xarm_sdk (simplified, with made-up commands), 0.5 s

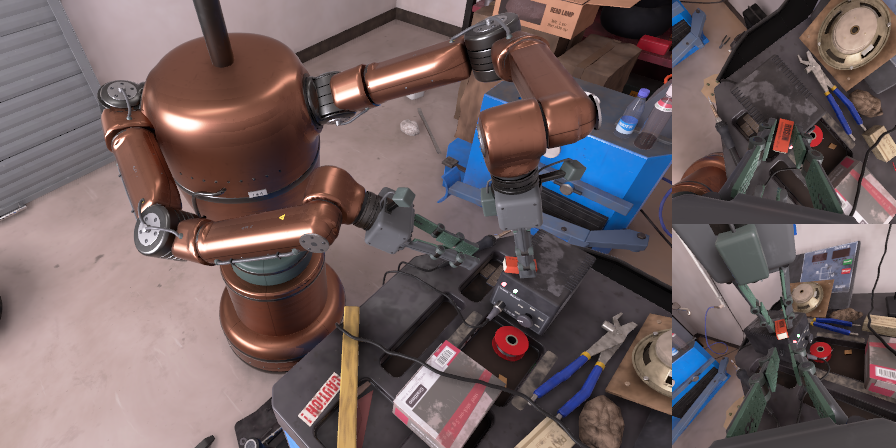R 503 482 125, 15 89 -42, 99 -17 0, 21. L 519 582 127, 6 33 -94, 98 -19 0, 29. Camera 985 275 718, -69 -3 -73, 0 100 -3
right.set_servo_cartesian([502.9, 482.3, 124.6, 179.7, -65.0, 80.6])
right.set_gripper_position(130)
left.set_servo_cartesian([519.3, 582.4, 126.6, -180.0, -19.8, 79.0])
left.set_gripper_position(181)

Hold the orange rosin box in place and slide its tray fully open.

right.set_servo_cartesian([509.3, 520.8, 109.3, 179.8, -65.2, 80.0])
left.set_servo_cartesian([519.8, 581.7, 126.6, -180.0, -19.7, 79.6])
left.set_gripper_position(113)
